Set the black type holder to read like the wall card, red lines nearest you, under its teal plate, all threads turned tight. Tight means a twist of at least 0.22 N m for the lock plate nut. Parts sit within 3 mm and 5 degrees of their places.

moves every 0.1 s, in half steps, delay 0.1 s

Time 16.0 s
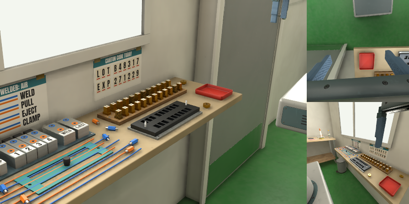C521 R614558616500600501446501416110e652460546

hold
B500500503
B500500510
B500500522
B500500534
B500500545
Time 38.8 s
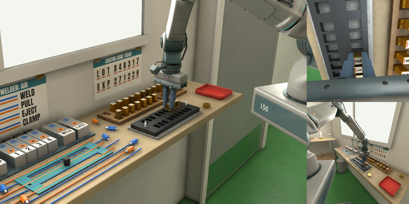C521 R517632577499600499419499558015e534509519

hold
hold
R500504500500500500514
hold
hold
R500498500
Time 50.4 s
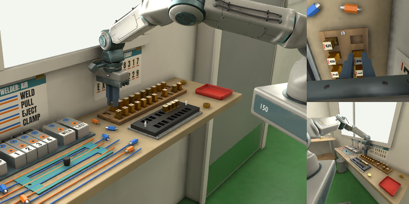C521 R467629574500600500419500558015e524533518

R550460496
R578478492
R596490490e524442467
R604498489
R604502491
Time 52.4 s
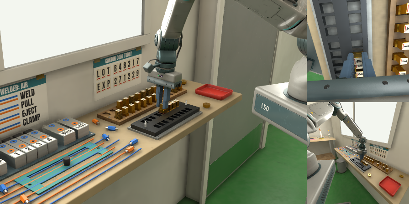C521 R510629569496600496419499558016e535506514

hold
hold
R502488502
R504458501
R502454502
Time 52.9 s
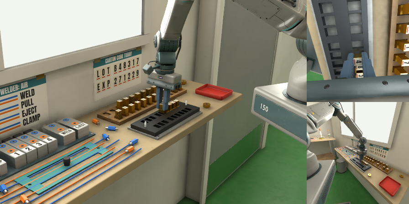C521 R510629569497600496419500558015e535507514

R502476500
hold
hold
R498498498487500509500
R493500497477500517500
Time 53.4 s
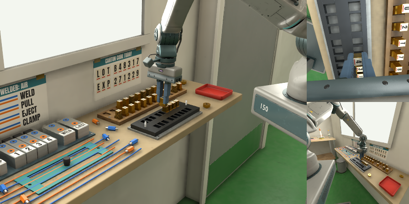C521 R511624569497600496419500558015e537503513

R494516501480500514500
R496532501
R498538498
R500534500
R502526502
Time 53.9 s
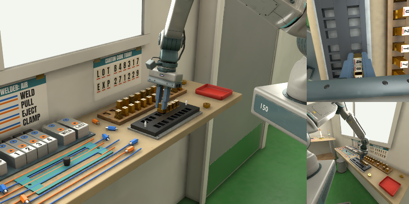C521 R509630568489598485419500558015e536505523

R502530500
hold
hold
R502496500e500502490
R502466500
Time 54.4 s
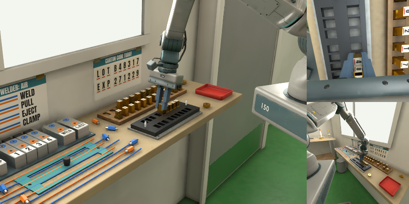C521 R510630568488598486418498558015e536505524

R500460500
hold
hold
hold
R500512500
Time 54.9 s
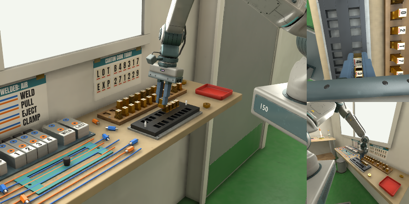C521 R510625569490598485419500558015e538502521

R500524500
R498532500
R500532500
R502528500
R500526500
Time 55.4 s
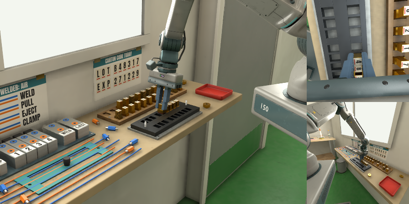C521 R510630568489598486419499558015e536505523

R500528500
hold
hold
R500494500
R500464498
R500458500
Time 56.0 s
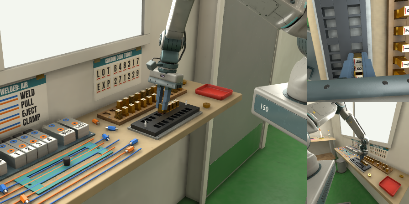C521 R509629569489598485419500558015e536505523

hold
hold
hold
R500514500
R500528500
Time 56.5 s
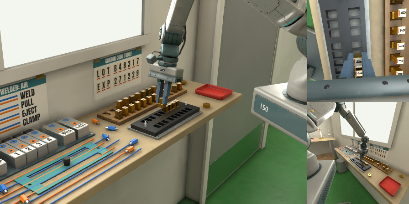C521 R510625569489598485419500558015e538501522

R500526500
hold
hold
hold
hold
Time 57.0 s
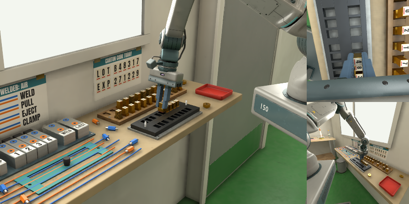C521 R510629568489598485419500558015e537504523

R502500498
hold
hold
hold
R500510500
R500520500e490518500
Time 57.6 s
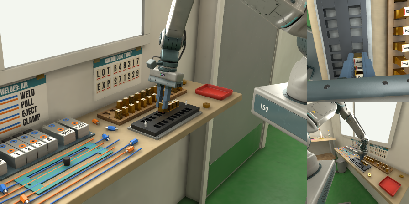C521 R510629568489598485419500558015e537504523

R500526502
R500520500
R502512500
hold
hold
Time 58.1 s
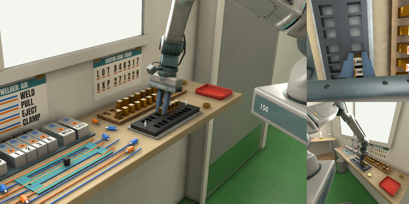C521 R510634568489598485419500558015e535507524

R500502500500500500514
hold
hold
hold
R500488500
R500462500
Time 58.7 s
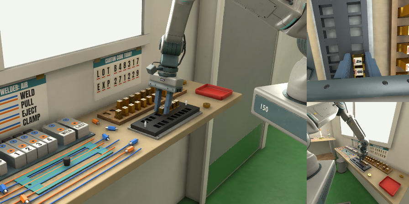C521 R510634568489598485419500558029e535507524

R493448516504500497500
R480456543509500494500
R465480577514500491500
R452498604516500489500
R452508606516500489500
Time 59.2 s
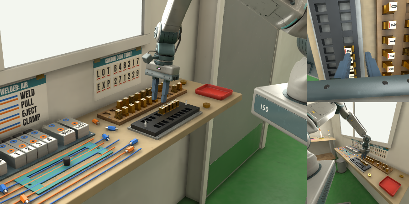C521 R506625576493599491419500558029e536506522

R462514583513500491500e470562524
R477512548509500494500e480544512
R492506520e491520504
hold
hold
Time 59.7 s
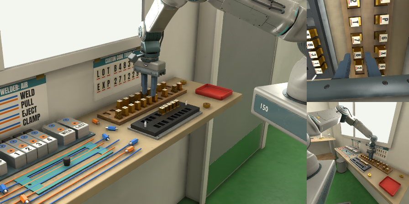C521 R499627594501600500419500558029e529519527

hold
R500518500
R502534502
R502538502500502500500
R500524502
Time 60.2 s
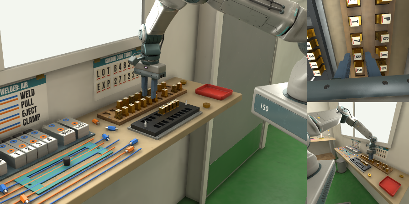C521 R499631594500600500419500558029e529520528

R500512500
hold
hold
R500500500500500502471
hold
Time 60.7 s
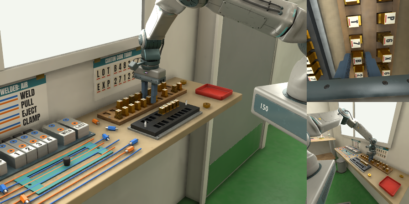C521 R499634594500600500419500559029e528522529

R500500500500500500500
hold
hold
hold
R500468500
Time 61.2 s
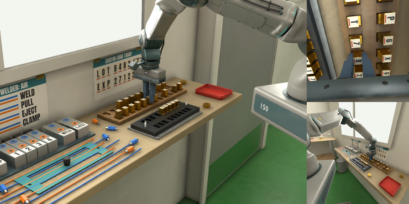C521 R499634594500600500419500559015e528522529

R501440496
R507434476
R517456454
R520478429e517462441
R525492413e517468433
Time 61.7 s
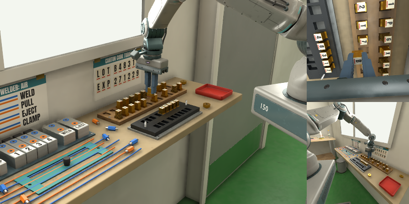C521 R501623588499600500419499559015e531513524

R527502405e519470433
R528506408e520472439
R524508428
R516508450
R507506476
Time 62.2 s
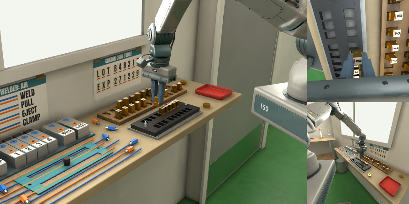C521 R507623567499600501419499559015e536506508

R502502491
hold
hold
R500520502
R500536502498500500500
R500530502
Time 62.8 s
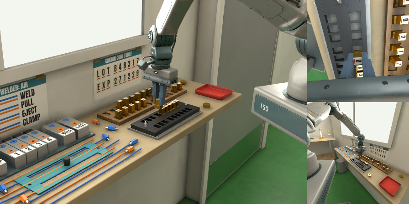C521 R507625565500600500419499559015e536506506

hold
R500500500
hold
R500502500
R500510500
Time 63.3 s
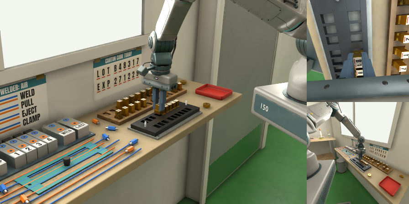C521 R507629565499600499419500559015e535508508

R500520498
R500524500
R500520500
hold
R500504500
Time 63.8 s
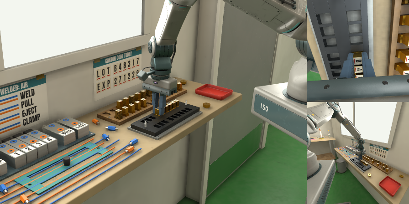C521 R507634565500600500419500559015e533511509

hold
hold
R502502500500500500514
hold
hold
hold
